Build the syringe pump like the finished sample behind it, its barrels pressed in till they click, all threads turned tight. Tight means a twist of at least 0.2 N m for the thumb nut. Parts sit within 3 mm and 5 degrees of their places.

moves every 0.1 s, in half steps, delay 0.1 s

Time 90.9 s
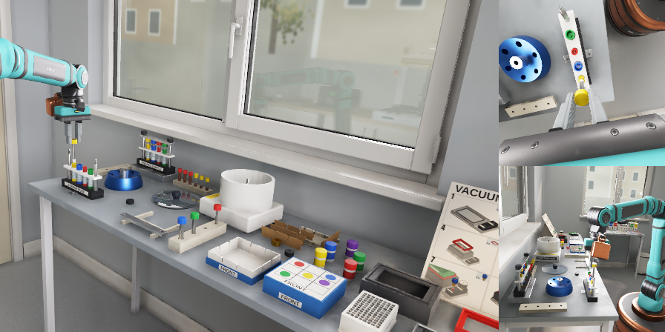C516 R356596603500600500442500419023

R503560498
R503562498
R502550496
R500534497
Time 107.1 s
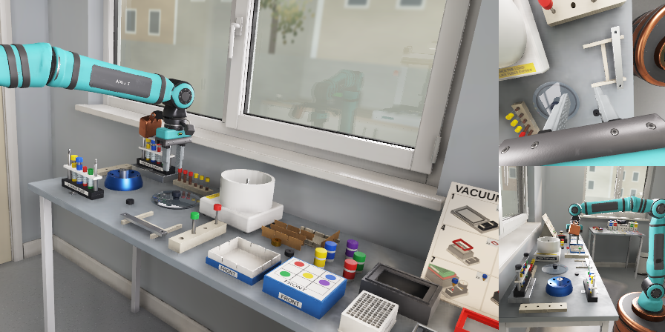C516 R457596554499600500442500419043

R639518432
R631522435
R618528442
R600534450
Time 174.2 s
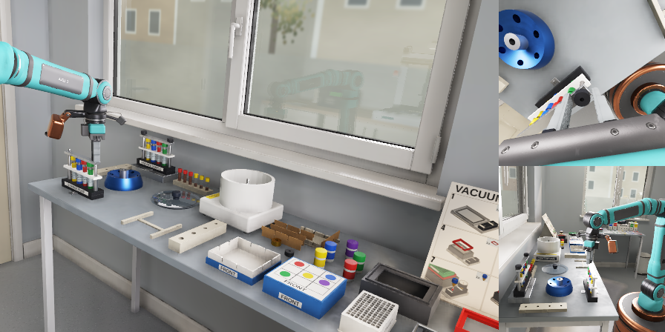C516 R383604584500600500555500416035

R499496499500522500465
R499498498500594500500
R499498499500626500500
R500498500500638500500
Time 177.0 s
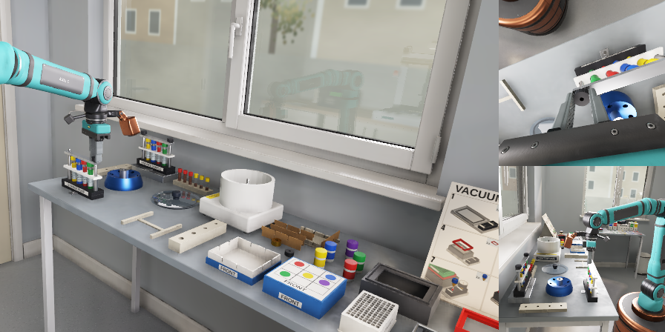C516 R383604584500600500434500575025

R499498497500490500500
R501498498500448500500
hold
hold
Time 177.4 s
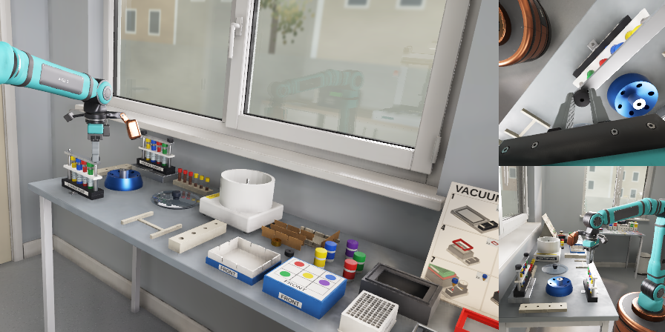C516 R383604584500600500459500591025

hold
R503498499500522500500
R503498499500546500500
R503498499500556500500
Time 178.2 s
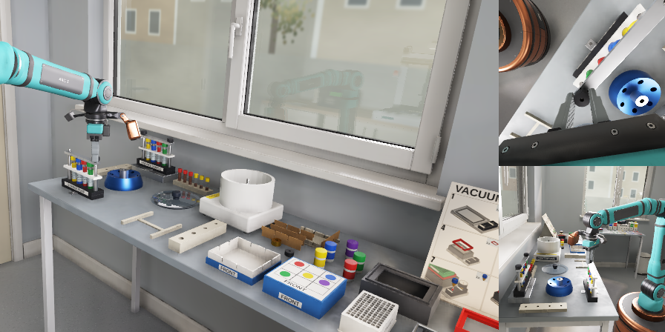C516 R383604584499600500474500596025

hold
hold
hold
R502498500500510500500
R502498500500518500500
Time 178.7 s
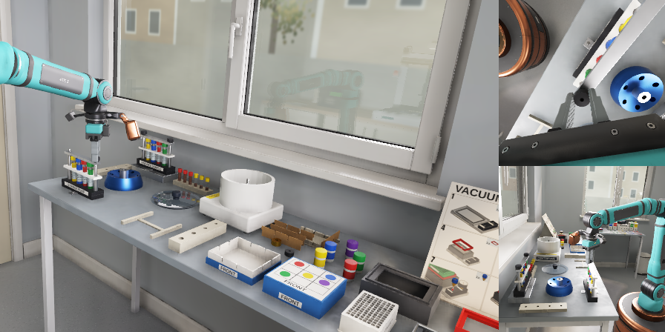C516 R383604584500600500478500598025

R502498500502520500500
R502498498502518500500
R502498498502514500500
hold
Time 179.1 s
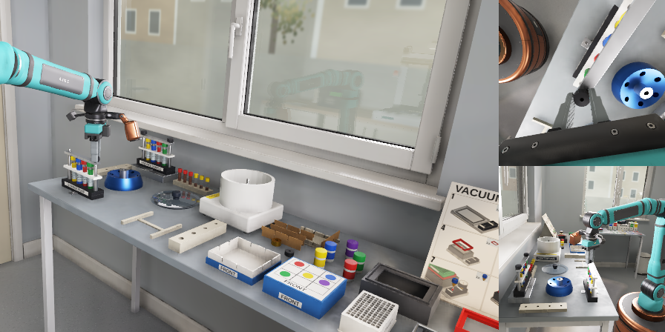C516 R383604584499600500487500599025

hold
R502498500500504498500
hold
hold
hold
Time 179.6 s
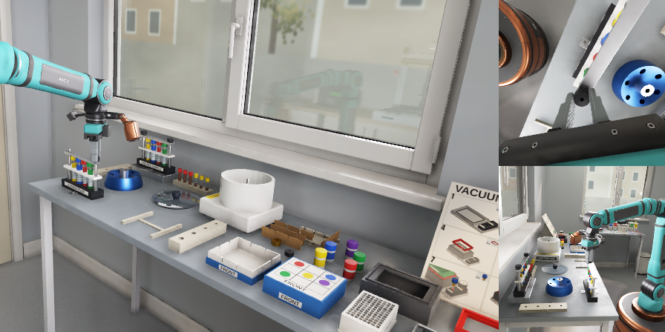C516 R383604584500600500490500599025

R500498498500500500500
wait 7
R500498498500500500514
hold
hold
hold
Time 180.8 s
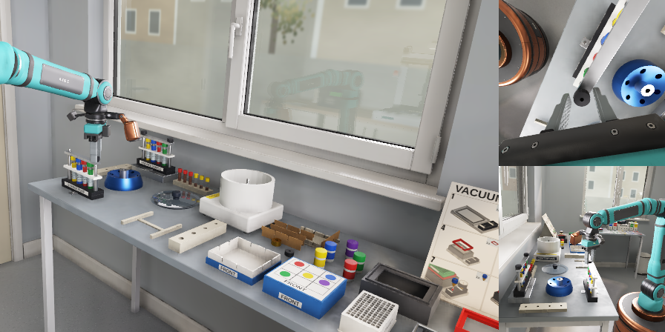C516 R383604584500600500490500599039

R500494498
R500486498500502500500
R506478497
R525470489500498500500
R551468477502494500500
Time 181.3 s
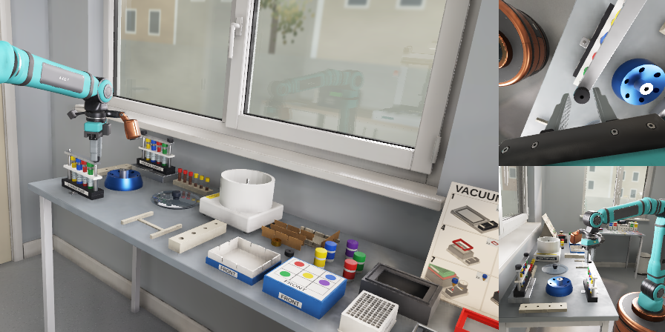C516 R383602584500600500490500600039

R584472460502486500500
R611480446500480500500
R629486439500474498500
R639490434500470498500
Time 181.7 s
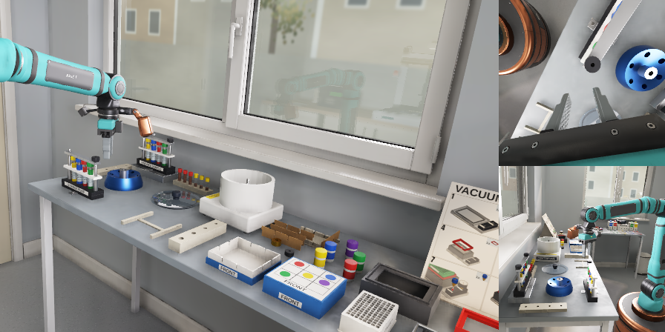C516 R398598577499600500482499598039

R643492431500466498500
R646494430500464498500
R647494430499460498500
R647494430499458497500
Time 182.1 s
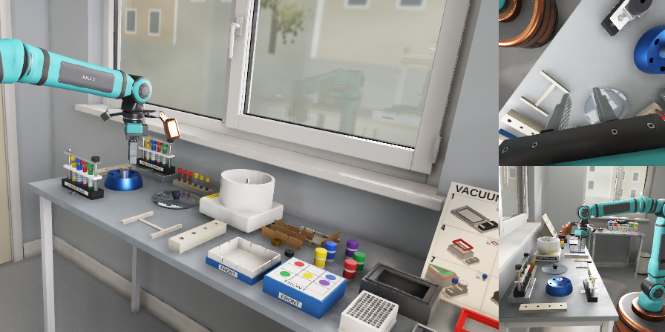C516 R421597566499600501463499593039

R645496432499456497500
R645498432499456497500
R646498431499454497500
R647496431501454498500
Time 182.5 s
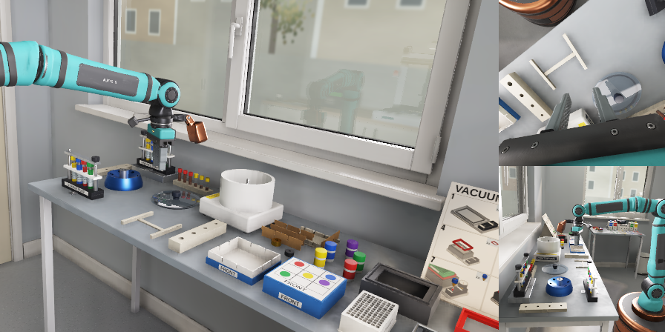C516 R446596555499600500441499581039

R646498431500452500500
R645498432499452499500
R646498432499452499500
R644498432500452497500
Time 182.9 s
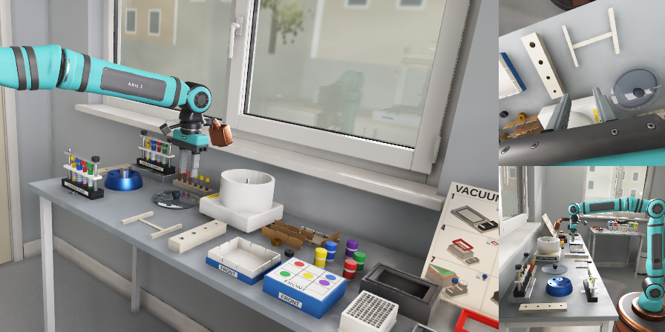C516 R471596544499600500421499561039

R643498432500454497500
R644498432499456498500
R642500431499456498500
R643504433499458498500
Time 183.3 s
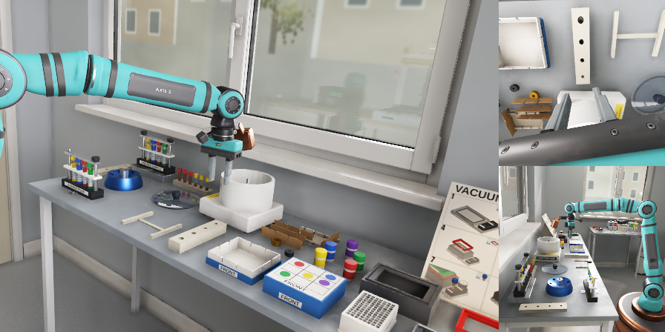C516 R495596533499600501408499538039

R641510432499460498500
R641518434499462498500
R638530434500464498500
R635540437500466498500
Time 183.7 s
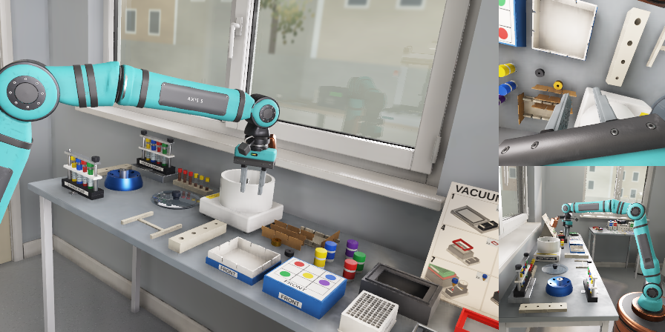C516 R520599522500600501401500515039

R625556440500472498500
R612572447498476498500
R587584457498484498500
R560588470498490498500
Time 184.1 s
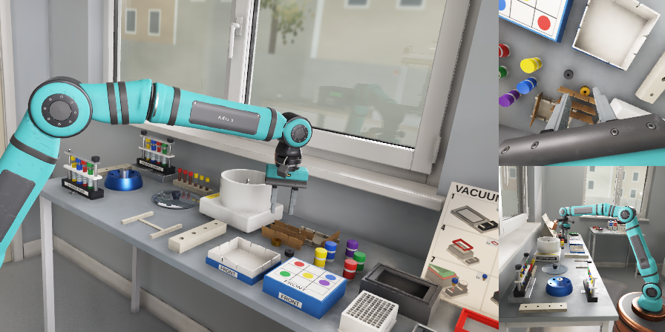C516 R541609512500600500400500499039

R534580483
R516568491500498500500
R506548494
R500530498
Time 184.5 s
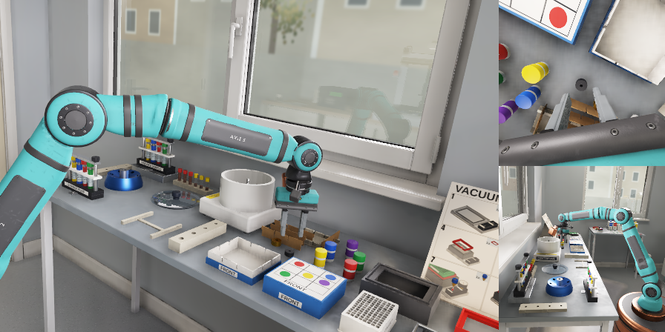C516 R547623509500600500400500495039

R498514500
hold
hold
R498498498
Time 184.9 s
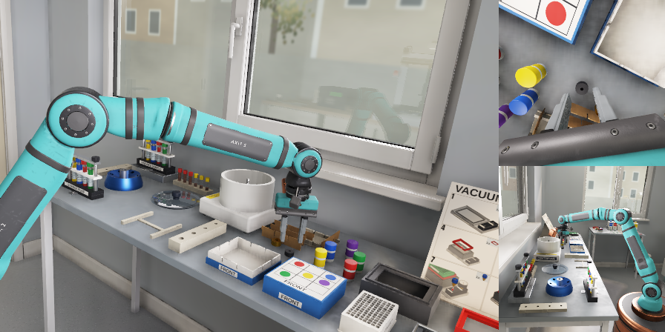C516 R547626509500600500400500495039

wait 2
R498502500
R498512502
R500530502
R500546502
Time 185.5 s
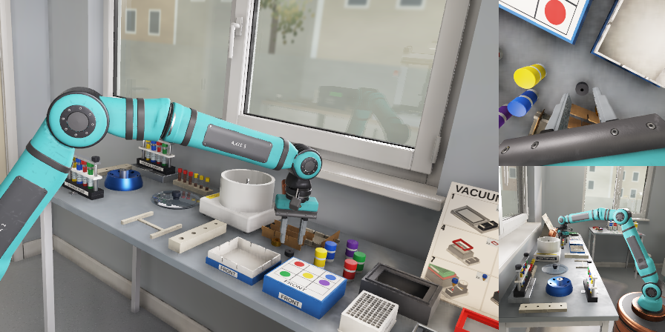C516 R547627509500600500400500495039

R500550502
R498540502
R496524500
R496510498
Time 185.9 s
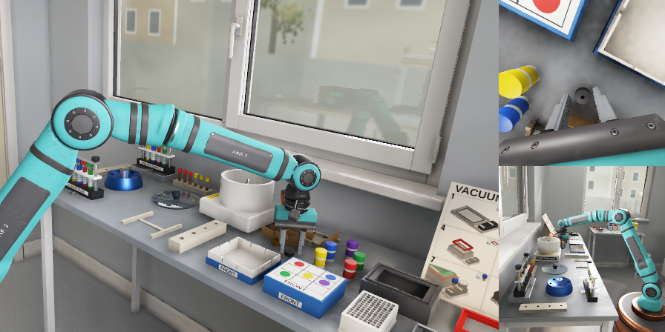C516 R547636510500600500400500495039

R498502498
hold
R498498500500500498462
hold
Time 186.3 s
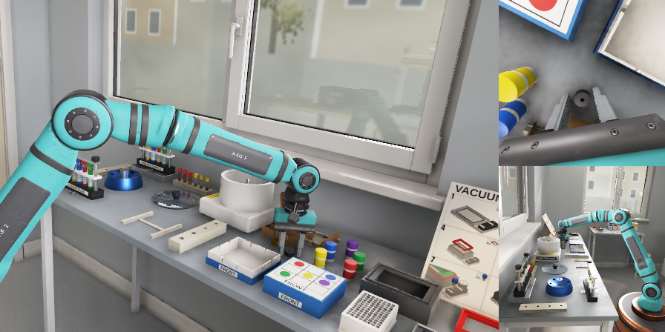C516 R547637509500600500400500495037

hold
hold
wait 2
R498486498
R498472500
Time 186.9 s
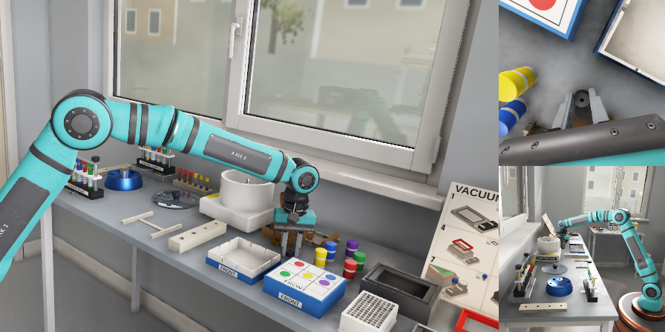C516 R547637510501600500400501495025

R496446500
R490422502500498500500
R480392507500494500500
R463374516500486500500
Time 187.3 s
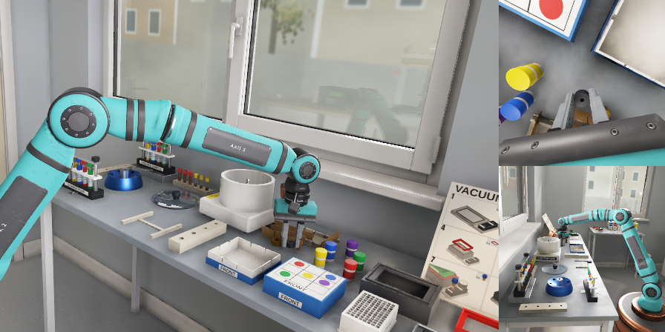C516 R547628510501600500400501495025

R440366529500476500500
R419370538500466500500
R396390550500458502500
R379412559500454502500
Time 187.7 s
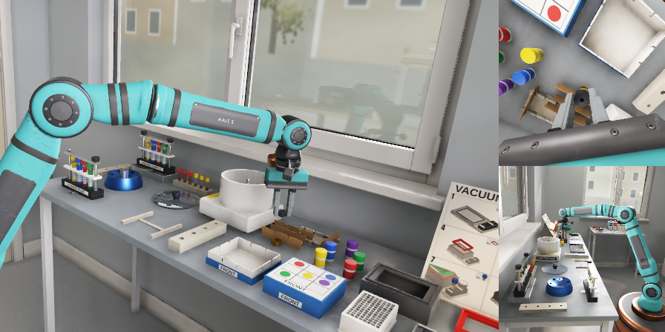C516 R537607515501600500402501480025

R366440565500450502500
R357458569500446500500
R353476569502440501500
R351488572502438501500
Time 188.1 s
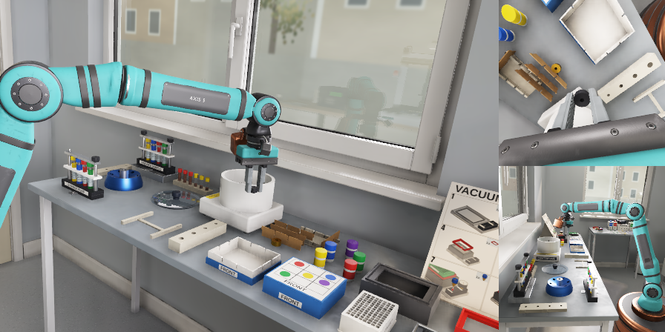C516 R515597526501600500412501452025

R351494571502434501500
R351498573502432501500
R351498573500430500500
R350498573499430501500
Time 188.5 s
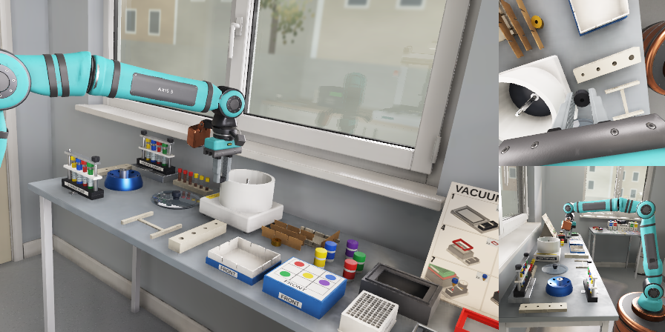C516 R490596538501600500437501422025

R350498573500428503500
R350498573501426502500
R350498572501426502500
R351498571501424502500
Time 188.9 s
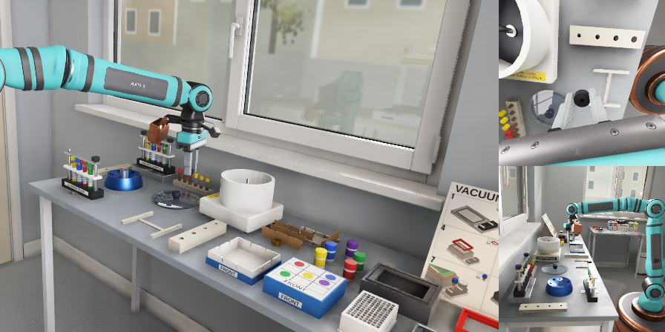C516 R465596550501600500474500403025

R351498572500426502500
R350498572500426502500
R351498574500426500500
R350498574500426500500
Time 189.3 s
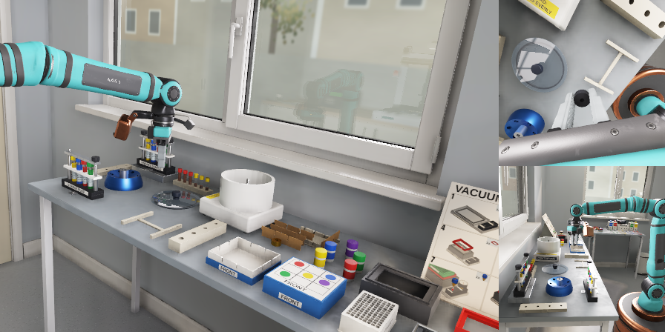C516 R441596562500600500517500402025

R351498574502428500500
R351500574501430503500
R352500573501434503500
R350500573499436502500
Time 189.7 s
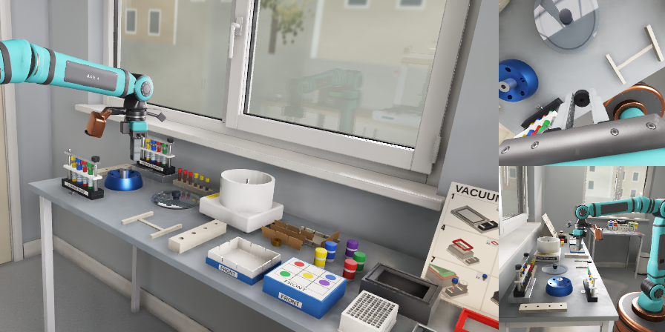C516 R416596575501600500556500417025

R350500573500438500500
R351498573501442501500
R351498575501450501500
R352500574501456502500
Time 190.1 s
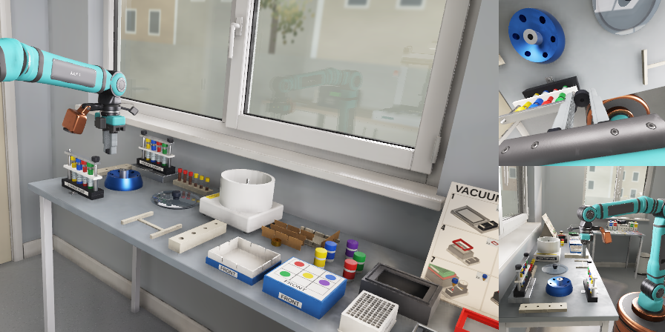C516 R391596587501600500581499442025

R354502573501464502500
R358500571501468502500
R369500565501474502500
R383502558501478502500
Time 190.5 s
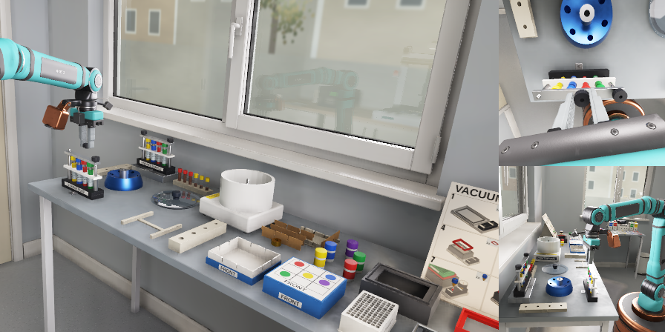C516 R367596599501600500592499460025

R405502548501484502500
R426504536501488502500
R453508525501492502500
R477514512
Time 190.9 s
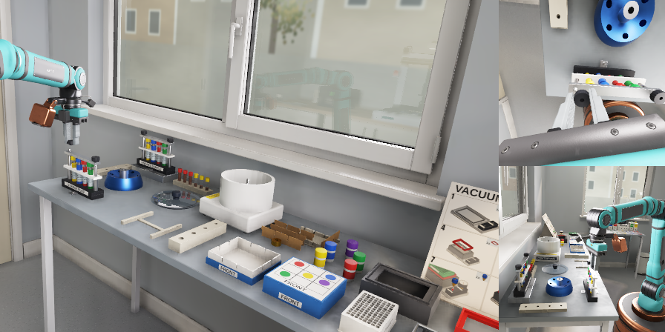C516 R351597607501600500595500469025

hold
R499506498
R501500498
hold
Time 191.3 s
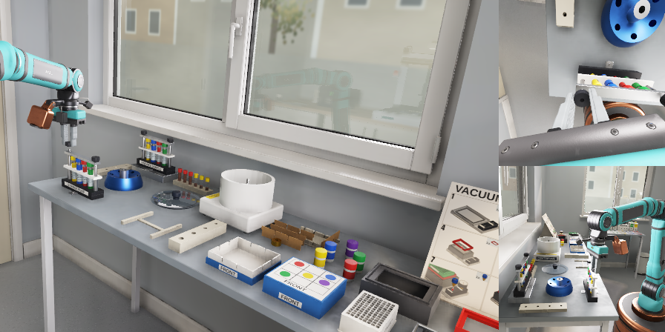C516 R349599608500600500596500471025

hold
hold
hold
R503498497
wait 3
R501502498
R501508498
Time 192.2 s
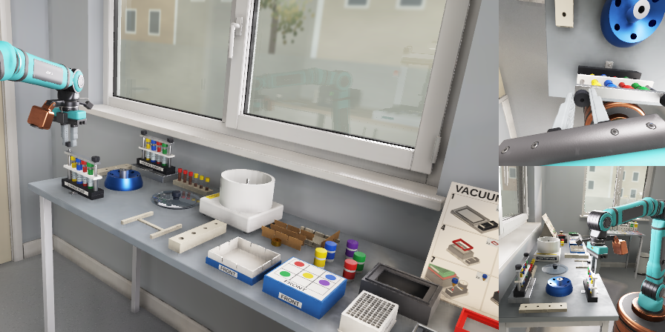C516 R350599608500600500596500471025

R501510498
R501506498
R501502498
R499500498
